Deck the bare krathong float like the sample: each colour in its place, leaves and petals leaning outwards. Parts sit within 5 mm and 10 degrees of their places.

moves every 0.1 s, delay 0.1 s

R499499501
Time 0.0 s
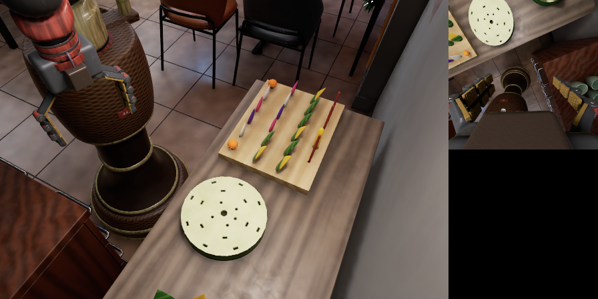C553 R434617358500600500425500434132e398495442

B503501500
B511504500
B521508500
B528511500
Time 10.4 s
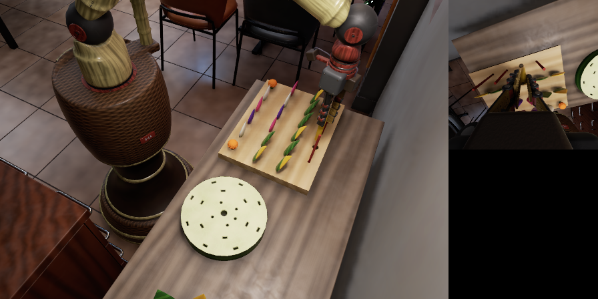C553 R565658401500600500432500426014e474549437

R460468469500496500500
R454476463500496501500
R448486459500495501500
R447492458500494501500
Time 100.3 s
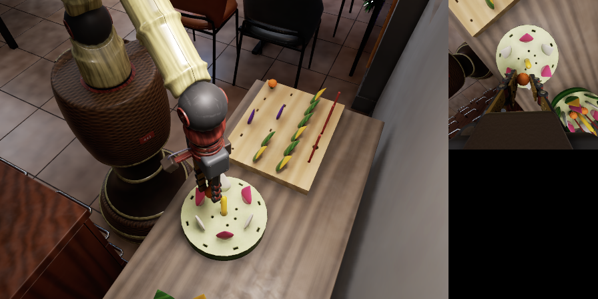C553 R489663346500600501552501415030e436535416

R499530501
R500521502
R499511501
R499506501
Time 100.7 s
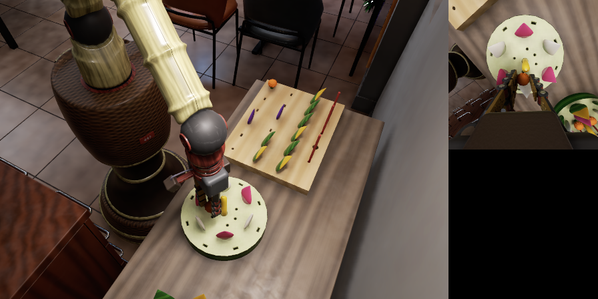C553 R489675344500600501553500415030e439541411

R499502500
hold
hold
hold
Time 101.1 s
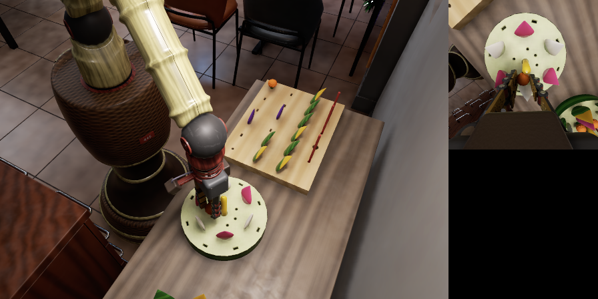C553 R489678344500600500553500415030e440542410

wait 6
R499499501
R499501501
R499503501
R499504500
R499504500
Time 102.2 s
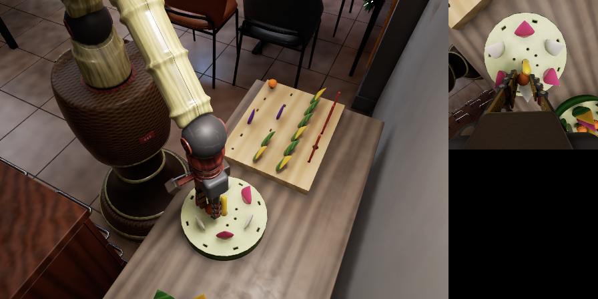C553 R489679344500600500553500415030e440542410

R499504500
R499505501
R499505501
R499505501
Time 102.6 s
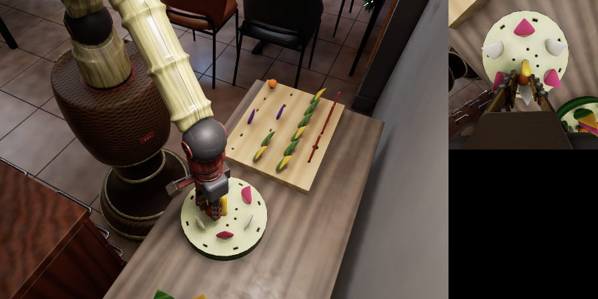C553 R489681344500600500553500415030e441543409

R499505500
R499503500
R499501501
hold
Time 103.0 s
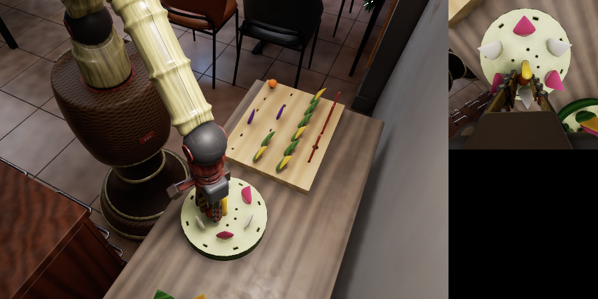C553 R489684344500600500553500415030e441544408

hold
hold
R499499500500499500508
hold
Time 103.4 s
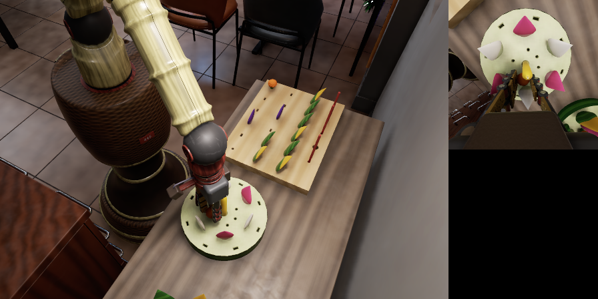C553 R489684344500600500553500415030e441544408

hold
hold
hold
hold
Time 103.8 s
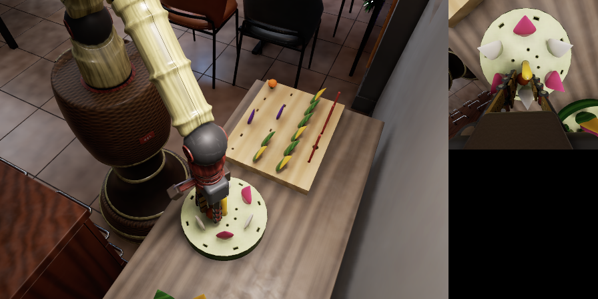C553 R489684344500600500553500415034e441545408

R499497501
R499492501
R499485501500500500505
R499473500
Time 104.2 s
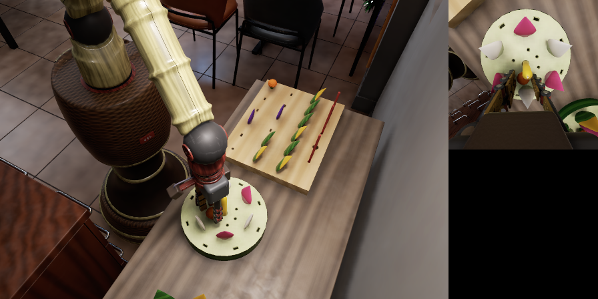C553 R489682344500600500553500415039e441544408

R499462501500501500500
R500454503
R502455509500502500500
R508463521500504500500
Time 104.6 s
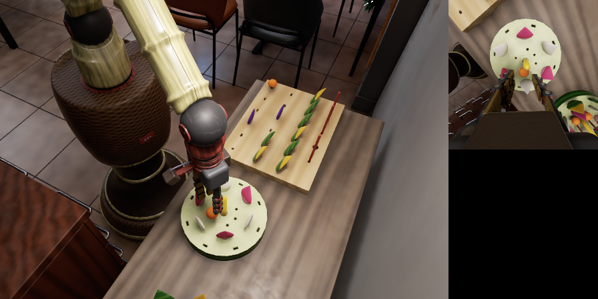C553 R489668345500600500553500415043e438538413

R514474535500506500500
R519487551501508500500
R523494560501511500500
R525498565501513500500
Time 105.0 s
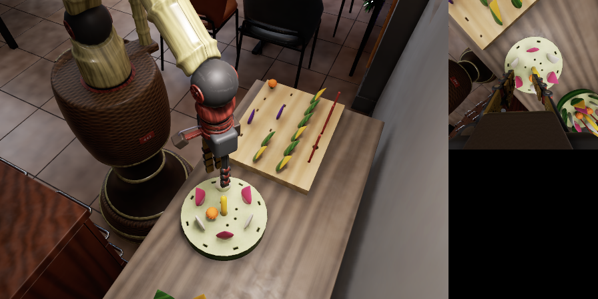C553 R495659360500600500544500410043e435531424

R525498566500515500500
R525499566501516500500
R525499565501517500500
R525499565501518499500
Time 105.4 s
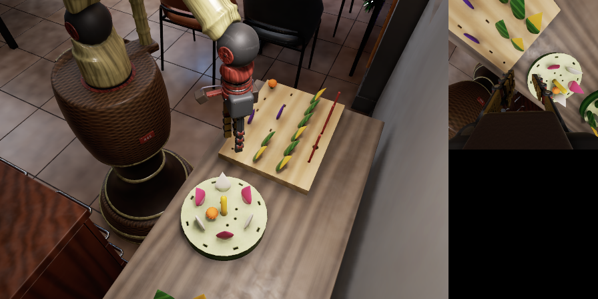C553 R506659386500600499525499403043e436528436

R525499565501518499500
R525499565502519499500
R525499565502519500500
R525499565501518499500
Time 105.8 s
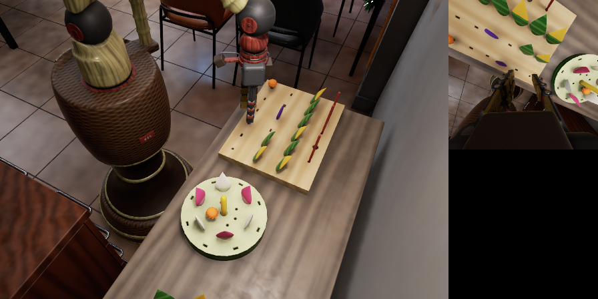C553 R516659412500600499499499400043e438526446

R525498565501518499500
R525498565501517499500
R525499565502516499500
R525502565502515499500
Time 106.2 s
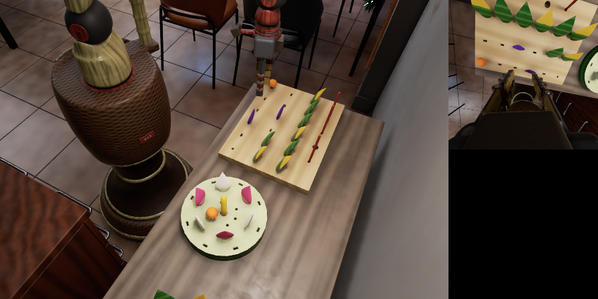C553 R526659438500600499475499403043e442527455

R525506564501514500500
R523514559501512500500
R520523551501510499500
R513531535502507499500
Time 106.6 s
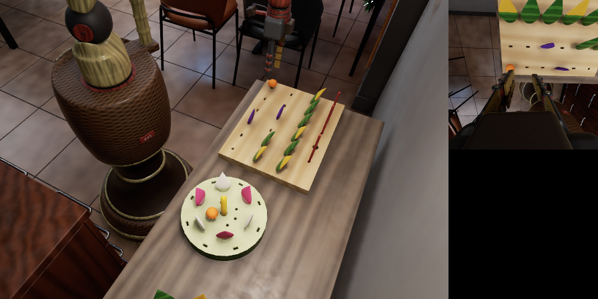C553 R536663463499600499458498409043e450530464

R508533521
R502529509501502499500
R501520504
R500511501
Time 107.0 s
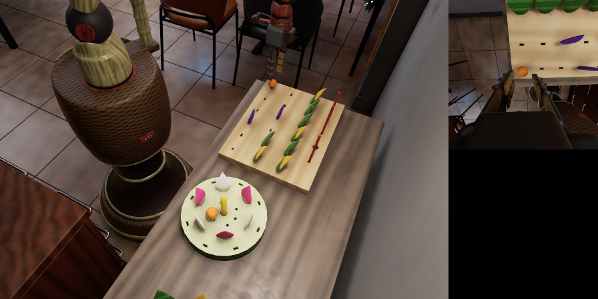C553 R539676471500600499453499412043e459536468

R499506500
hold
hold
hold
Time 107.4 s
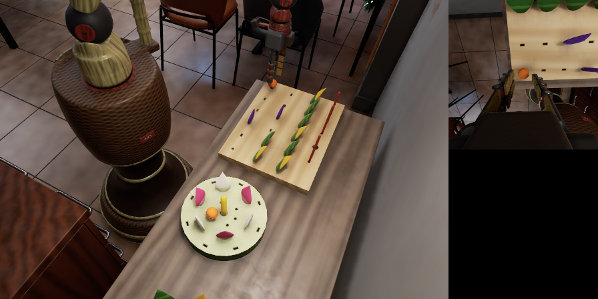C553 R539678471500600500453500412043e461538468

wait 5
R499502500
R499506500
R499511499500500501500
R500513499
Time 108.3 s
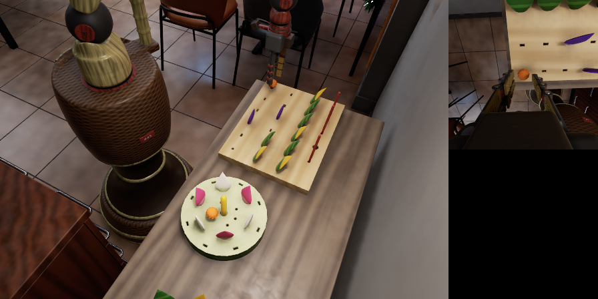C553 R539680471500600500453500412043e462538468

R500513499
R498510500
R498504500
R498501500500500499486
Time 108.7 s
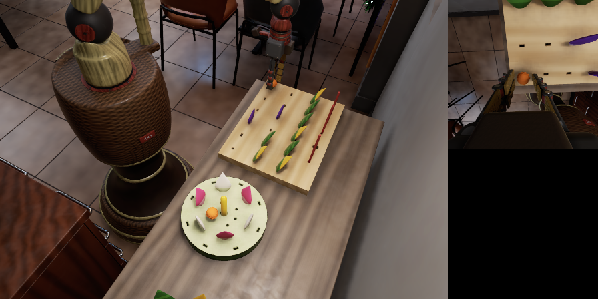C553 R540686470499600500453499412043e465541468

hold
hold
hold
hold
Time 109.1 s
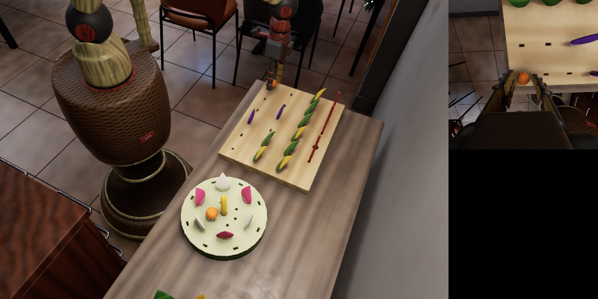C553 R539686470500600500453500412040e465542468

hold
hold
R499495500
R499491500
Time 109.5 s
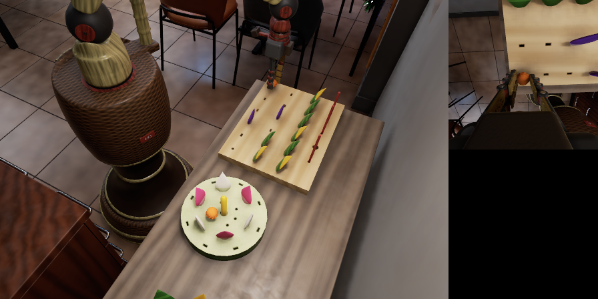C553 R539686470500600500453500412030e465542468

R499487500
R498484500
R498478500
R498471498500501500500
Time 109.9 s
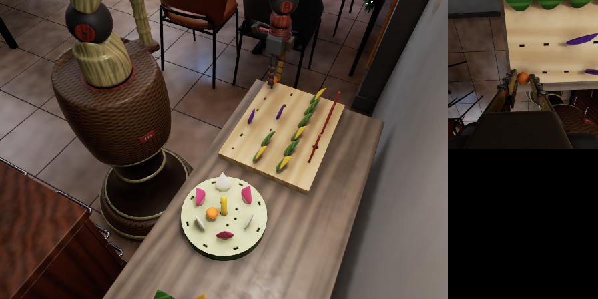C553 R539681470500600500453500412030e463540468

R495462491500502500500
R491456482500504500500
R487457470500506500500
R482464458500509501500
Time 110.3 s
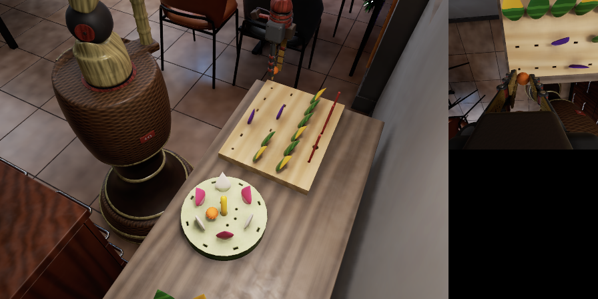C553 R538667466500600500450500413030e455533466

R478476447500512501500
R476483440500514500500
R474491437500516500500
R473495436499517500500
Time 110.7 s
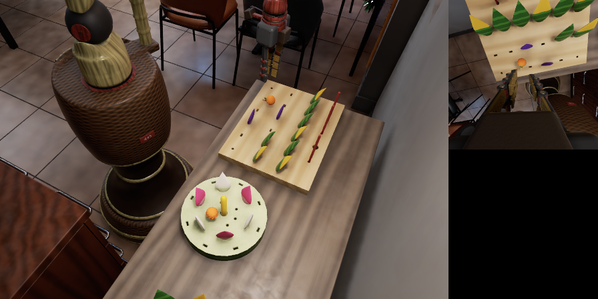C553 R529658444500600501436501423029e445528459

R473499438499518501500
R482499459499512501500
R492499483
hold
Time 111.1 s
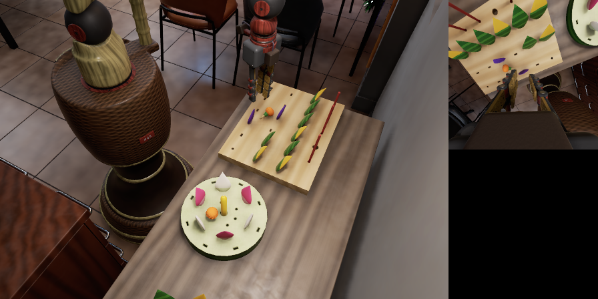C553 R521657424500600501422501437029e440526451

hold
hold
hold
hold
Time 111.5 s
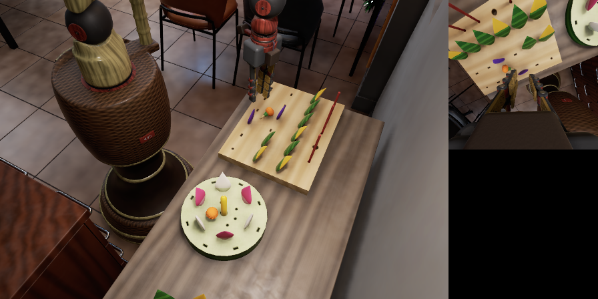C553 R521657424500600500422500437029e440526452

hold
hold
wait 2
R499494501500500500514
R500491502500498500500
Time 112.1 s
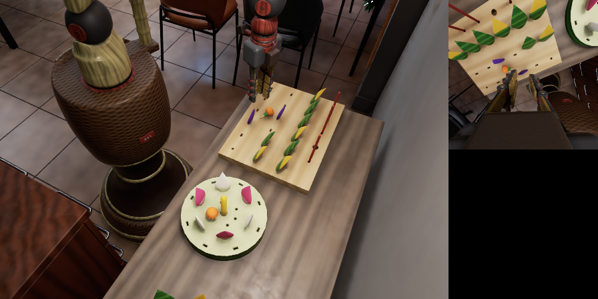C553 R521657424500600500422500437029e440526451

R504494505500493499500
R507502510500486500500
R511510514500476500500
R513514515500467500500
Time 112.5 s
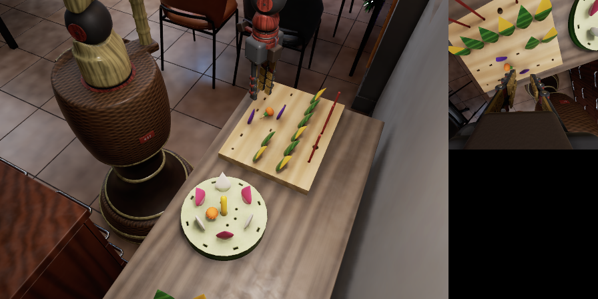C553 R523656426500600500429500430037e441526452

R512517514500462499500
R510516513500461499500
R509516512500461499500
R510517512500461499500
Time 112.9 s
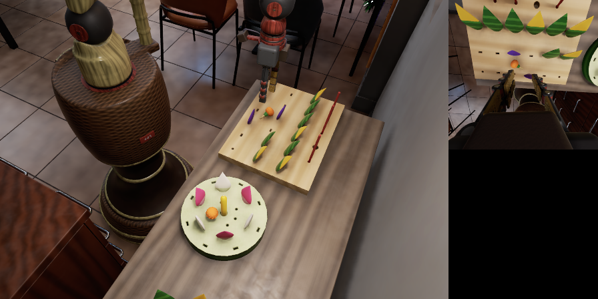C553 R529663432500600500470500405043e447530453

R509520512500465499500
R508522511500472499500
R505519507500483499500
R501514502500492500500
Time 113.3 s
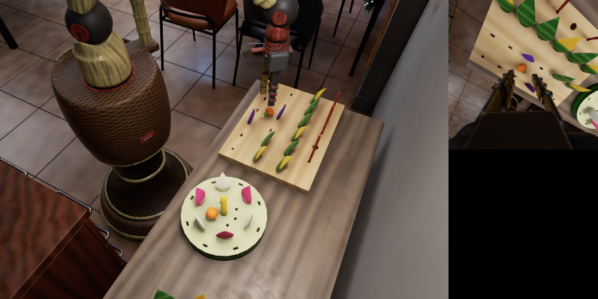C553 R533672437500600500518500402043e454534454

R499508500
R498504500
hold
hold
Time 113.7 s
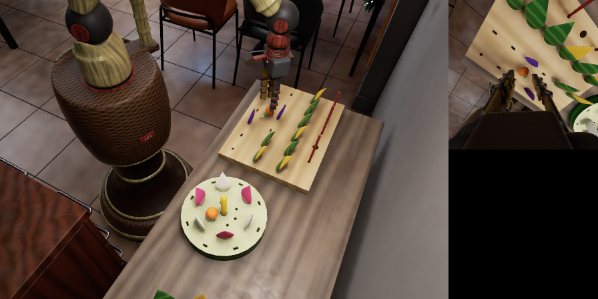C553 R533676437500600500525500403043e457536453

hold
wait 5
R498503500
R498509499
R498518499
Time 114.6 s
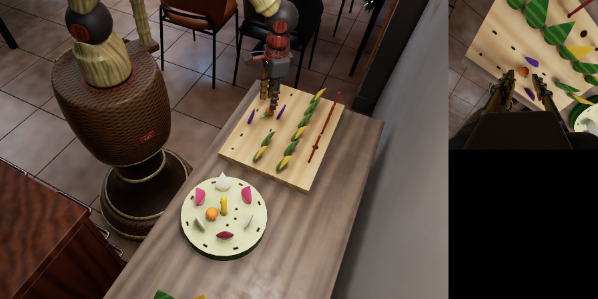C553 R533677437500600500525500403043e457536453

R499522500
R499521500
R499516500
R499509500
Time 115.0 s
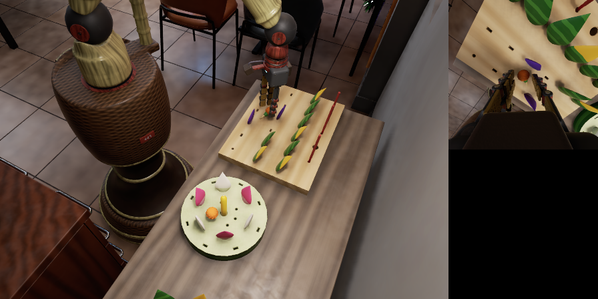C553 R533685437499600500525500403043e461540452

R498504501
R498500502
R497499504500499499500
R497498504500498499500
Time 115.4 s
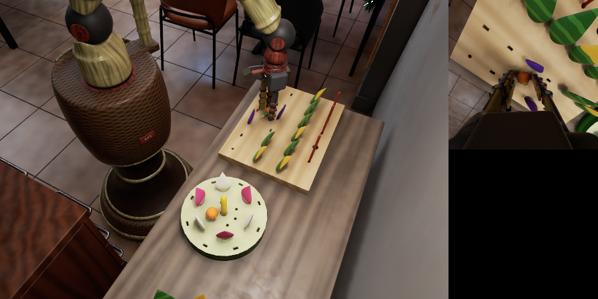C553 R533689437500600500525500403043e463542452

R497498504500496500500
R497498503500494500500
R497498502500492500500
R497498502500490500500
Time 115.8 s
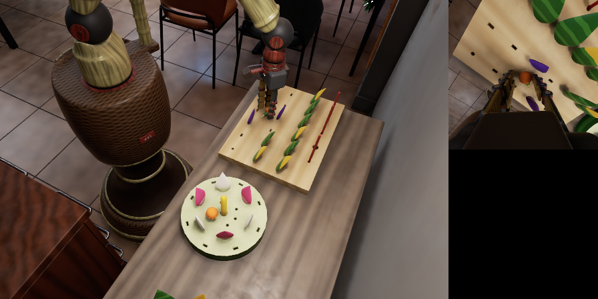C553 R533689439500600500529500404043e462541453

R497498502500488500500
R497499503500487500500
R497499502500485500500
R497498502500484499500
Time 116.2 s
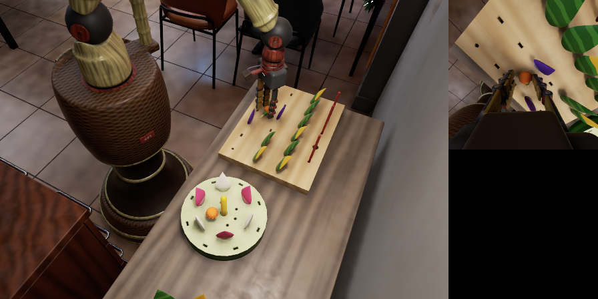C553 R532689440500600500544500410043e462541453

R497498502500483499500
R497498503500482500500
R496498503500481500500
R497498502500479500500
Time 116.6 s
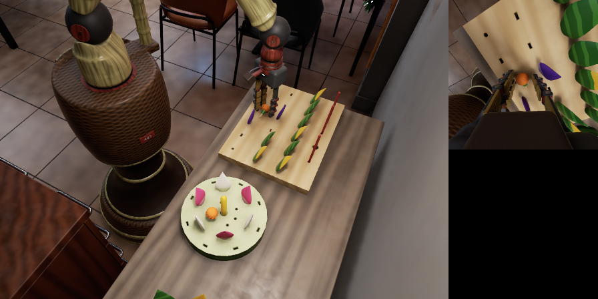C553 R531689440500600500564500423043e461541454

R496498502500480500500
R497499501500487500500
hold
hold
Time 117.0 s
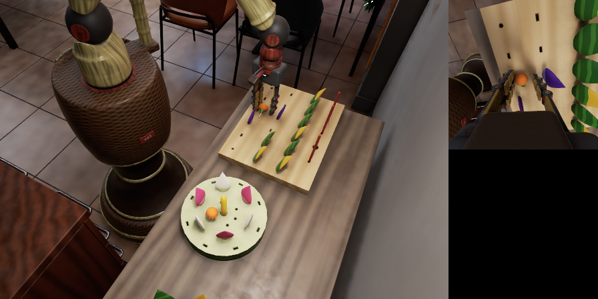C553 R530689441500600500581500441043e461540454

R499498500500500500500
hold
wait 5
R498498501500495500500
R497498502500490500500
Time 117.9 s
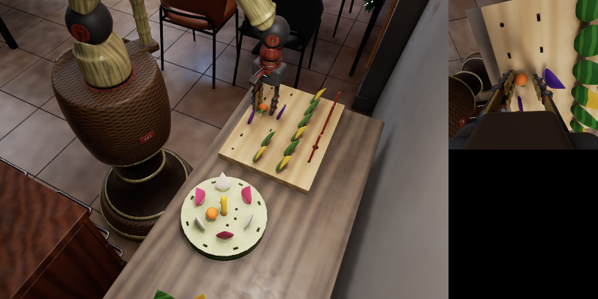C553 R530689441500600500582500442043e461540454

R497498503500488500500
R497499503500489500500
R497499502500492499500
R498498500
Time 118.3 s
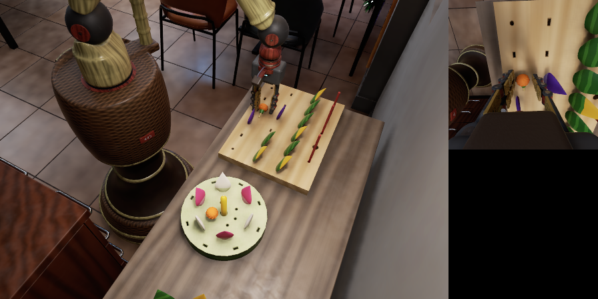C553 R530689442500600500590500456043e461540454

hold
R500497500500500500485
R499498500
hold
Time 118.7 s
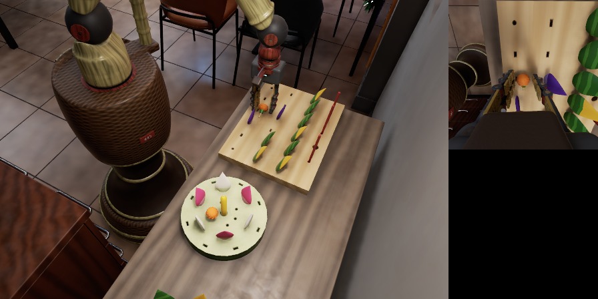C553 R530689442500600500590500457043e460540454

hold
hold
hold
hold
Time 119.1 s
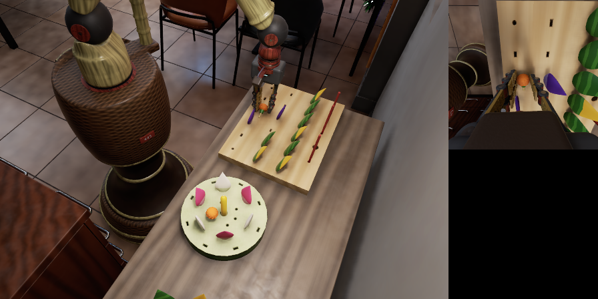C553 R530689442500600500590500457029e460540454

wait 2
R499494500
R499488500
R499480500
R498476501
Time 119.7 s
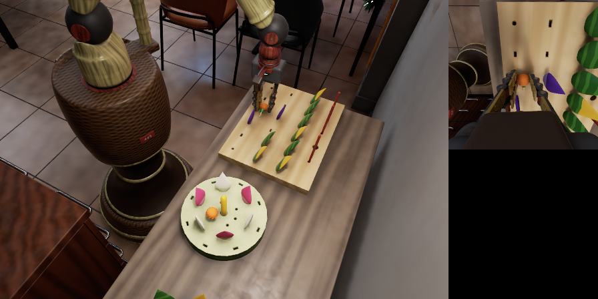C553 R530687442500600500590500457029e460539455

R498477500
R498482500
R499488500
R499493500
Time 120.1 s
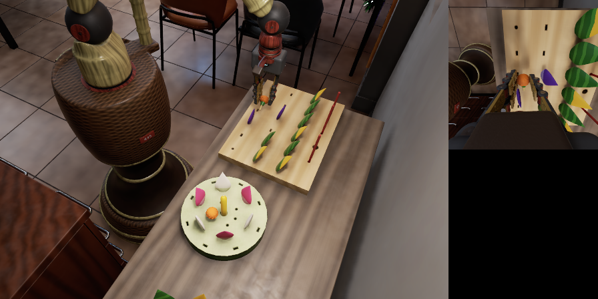C553 R530679442501600500590500457029e455535455

hold
hold
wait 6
R499492500
R499485500500501500500
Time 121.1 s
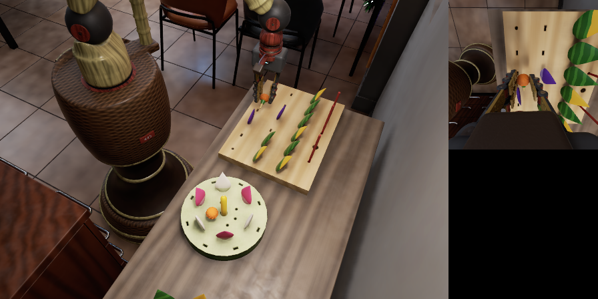C553 R530678442500600500590500457029e454535455

R500472497500502500500
R502463492500504500500
R508457482501509499500
R512458472503515498500
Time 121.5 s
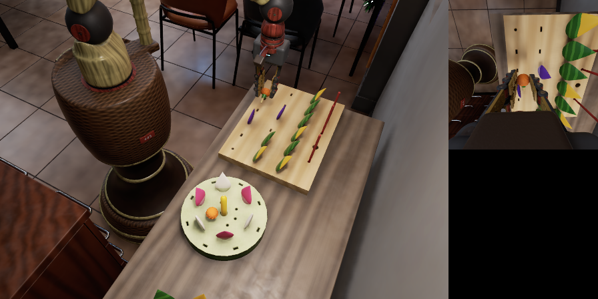C553 R530668441500600500589500455029e450531456

R518464460504522497500
R523472451505528497500
R526481444505534496500
R528488440504538494500
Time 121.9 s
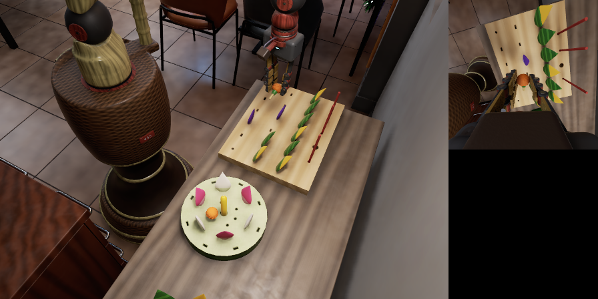C553 R537654426504600505573500432029e448530450

R528493440503541493500
R528496440502542492500
R528498439501542491500
R529499438500541491500
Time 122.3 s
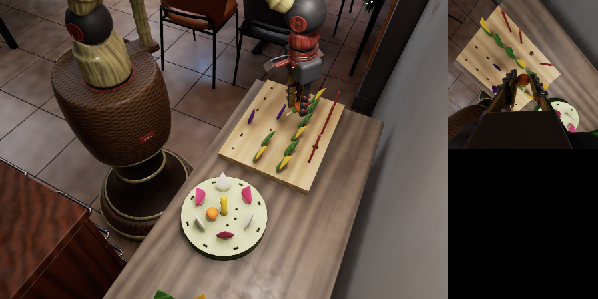C553 R549652402515599505527501404029e454534439

R529504438499539492500
R528510440498535493500
R524521448497528494500
R519531458497521495500
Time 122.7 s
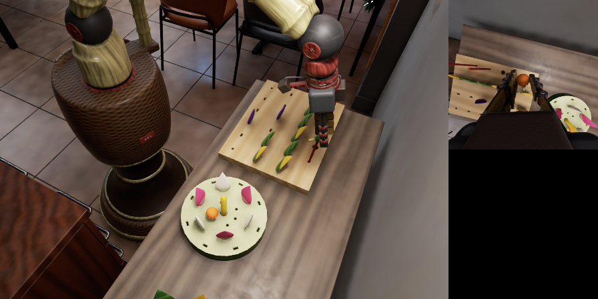C553 R561654377525597494474501404029e461542430

R511544475498513497500
R506552487498508498500
R502554496
R500550500
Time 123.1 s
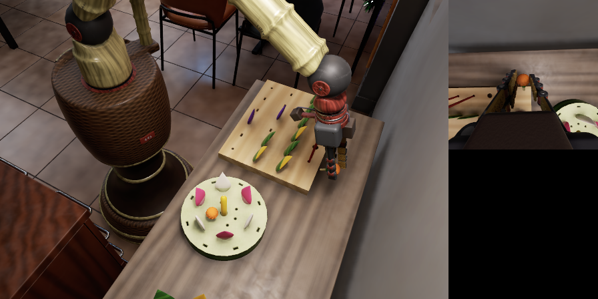C553 R567670365526596487453501412029e469553423

R498540502
R498528502
R497517502
R496512503
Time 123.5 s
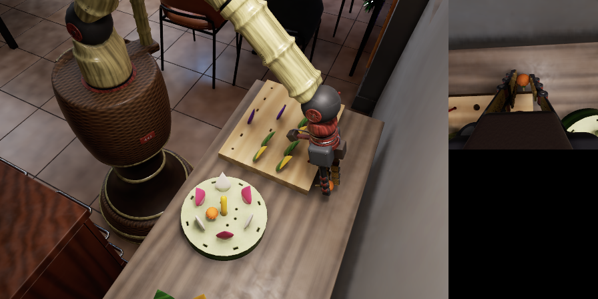C553 R568687364527595486453500412029e474561420

R495508503
R496504502500500499500
hold
R498499501
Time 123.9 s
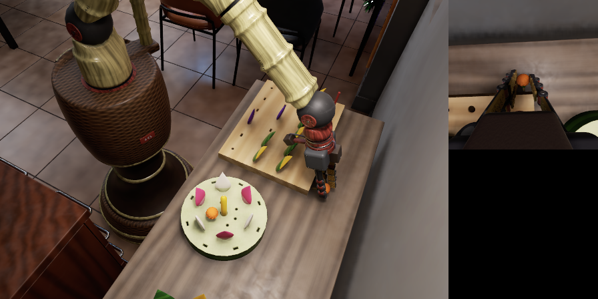C553 R566691365527595485453500412029e474562420

hold
hold
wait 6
R496497501
R495496502
